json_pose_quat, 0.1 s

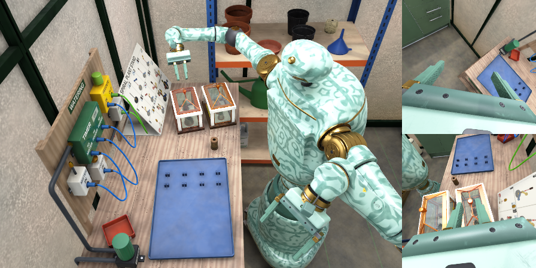R 397 -506 238, 12 75 -65, 99 -15 1, 29. L 415 432 363, 63 9 -77, 27 -96 11, 110. Base. Camera 708 756 1154, -20 -67 -71, -94 34 -5
{"right": {"position": [0.397, -0.506, 0.238], "rotation": [0.272, -0.686, -0.594, -0.320], "gripper": 0.029}, "left": {"position": [0.415, 0.432, 0.363], "rotation": [0.004, 0.930, 0.146, 0.338], "gripper": 0.110}, "base": [0.000, 0.000, 0.000]}

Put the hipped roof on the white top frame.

{"right": {"position": [0.393, -0.530, 0.264], "rotation": [0.273, -0.686, -0.594, -0.319]}, "left": {"position": [0.416, 0.431, 0.363]}}
